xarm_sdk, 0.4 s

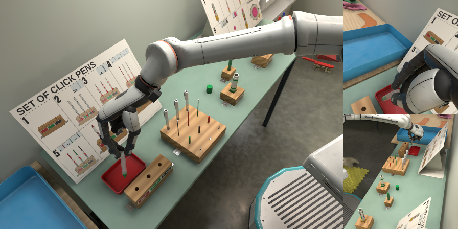R 440 729 148, -37 22 -90, 53 85 -1, 2, tips 22 53 177, 33 78 178, 8 74 178, -15 61 80, -32 60 72. Camera 55 743 733, 57 -26 -78, -47 -88 -5
arm.set_servo_cartesian([440.4, 729.4, 148.4, -179.6, -25.5, 148.1])
arm.set_gripper_position(14)
arm.move_thumb(21.5, 52.7, 176.5)
arm.move_index(33.4, 78.2, 178.1)
arm.move_middle(8.5, 74.3, 177.6)
arm.move_ring(-14.8, 61.0, 79.6)
arm.move_little(-31.9, 59.6, 72.0)

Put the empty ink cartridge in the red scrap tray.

arm.set_servo_cartesian([435.6, 739.2, 125.8, -180.2, -26.1, 147.6])
arm.set_gripper_position(0)
arm.move_thumb(21.7, 59.5, 174.5)
arm.move_index(32.3, 73.4, 176.3)
arm.move_middle(9.0, 71.4, 176.1)
arm.move_ring(-14.5, 61.1, 80.0)
arm.move_little(-31.3, 59.6, 71.8)
